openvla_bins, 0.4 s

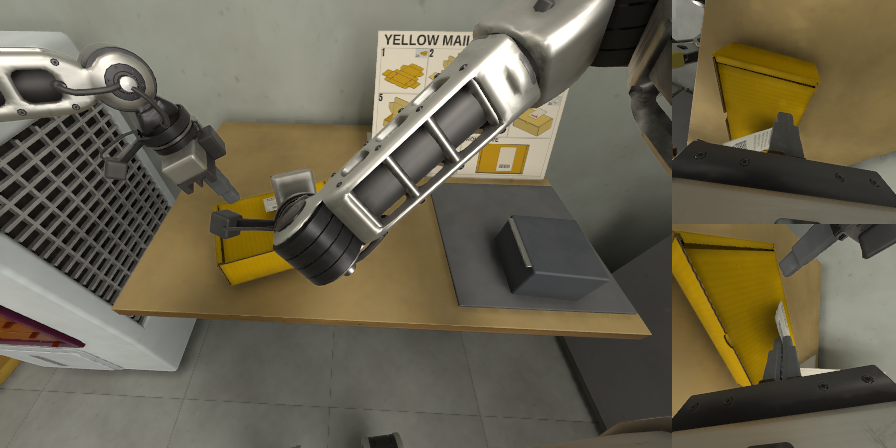R -71 -30 435, -26 -21 94, -18 -95 -26, 0. L -180 -50 468, 29 54 79, -33 -72 61, 0. Base. Head -6 50. Camera 444, 0 -64 -77

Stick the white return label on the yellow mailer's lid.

130 148 142 128 128 128 0 184 116 152 127 129 129 0 128 128 128 128 128
